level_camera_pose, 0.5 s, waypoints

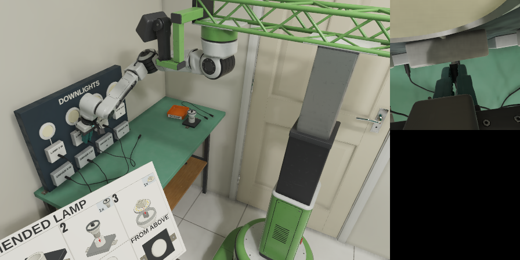R -500 776 1078, -32 93 16, 45 0 89, 11. Base. Camera 961, 1 55 83, 100 -2 0
R375694519468593516545500589011 B500500500

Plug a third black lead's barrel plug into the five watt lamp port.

R372694521467593517545500589000
